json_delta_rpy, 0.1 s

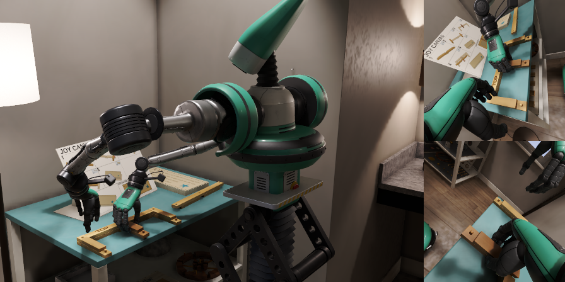R 422 208 27, -1 -9 -100, -16 98 -8, 23, tips 15 26 124, 20 65 125, 4 64 125, -13 61 121, -27 61 110. L 374 398 120, 0 0 -100, -66 75 0, 60, tips 15 -9 124, 21 -84 125, 4 -85 126, -12 -85 121, -28 -87 109. Base. Camera -706 1076 676, 64 -73 -23, -75 -66 1

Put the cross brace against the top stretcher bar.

{"right": {"position": {"x": 0.4, "y": -1.3, "z": -1.8}, "rotation": {"roll": 2.4, "pitch": -0.1, "yaw": 0.0}, "grip": 0.09}}
